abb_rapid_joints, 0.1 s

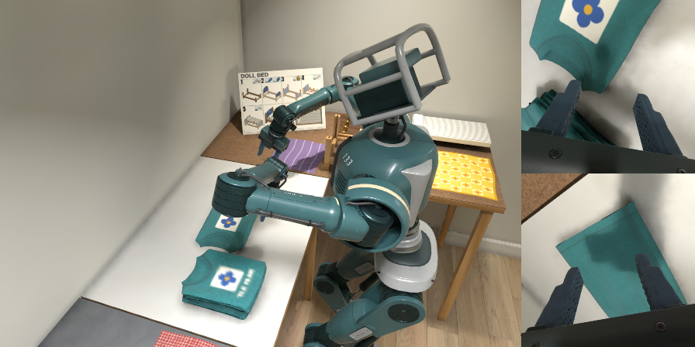R joints 89 66 -95 120 -111 76 -16, 455 -283 906, 33 -4 -94, -90 29 -33, 56. L joints 108 20 -114 122 -106 71 32, 398 49 902, 36 2 -93, -89 -31 -34, 56. Torso joints 355. Base. Camera 67 902 1732, 27 -76 -59, -95 -31 -3
T_ROB_R: MoveAbsJ [89.4,66.0,-94.9,119.9,-110.6,76.4,-15.8], vmax, fine, tool0;
T_ROB_R: g_MoveTo 55.9;
T_ROB_L: MoveAbsJ [108.3,20.4,-114.4,121.6,-105.7,71.1,32.3], vmax, fine, tool0;
T_ROB_L: g_MoveTo 56.0;
Set_torso [355.0];
Set_base [0.0,0.0,0.0];

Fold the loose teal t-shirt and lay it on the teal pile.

T_ROB_R: MoveAbsJ [89.0,59.9,-94.0,113.3,-108.9,78.4,-11.1], vmax, fine, tool0;
T_ROB_L: MoveAbsJ [106.7,17.5,-112.9,118.9,-104.5,72.2,38.4], vmax, fine, tool0;
Set_base [-0.2,0.0,0.0];
